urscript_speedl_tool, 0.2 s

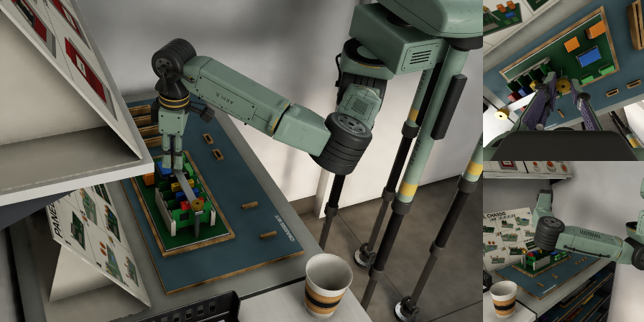R -89 799 951, 0 100 0, 9 0 100, 25. Base. Camera 932, 5 64 76, 100 -8 0

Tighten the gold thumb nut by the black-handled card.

speedl(in_tool([-0.002, -0.004, 0.000, 0.00, 0.00, 0.28]), a=5)
rq_move(174)
set_base([0.000, 0.000, 0.00])
